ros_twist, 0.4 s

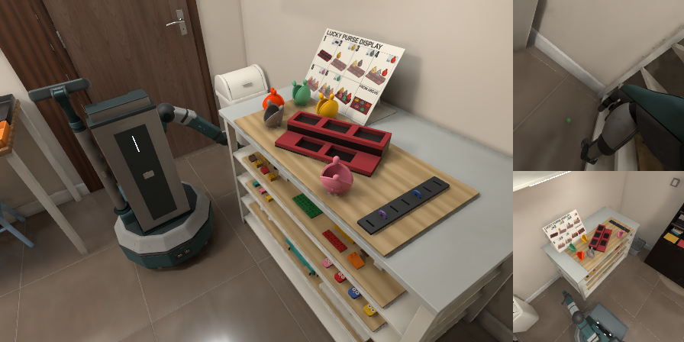R -45 -572 334, 0 0 -100, -20 -98 0, 41, tips 16 9 119, 15 86 123, 7 43 74. Base. Camera -1354 72 1440, 68 -37 -63, -54 -84 -9

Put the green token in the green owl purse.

twist: {linear: {x: -0.033, y: -0.121, z: -0.224}, angular: {x: 0.01, y: 0.00, z: -0.02}}
gripper: {position: 0.025}
thumb: {thumb_x: 0.001, thumb_y: 0.012, thumb_z: -0.013}
index: {index_x: 0.003, index_y: -0.020, index_z: -0.017}
middle: {middle_x: 0.000, middle_y: 0.000, middle_z: 0.000}
cmd_vel: {linear: {x: 0.000, y: 0.000}, angular: {z: 0.000}}
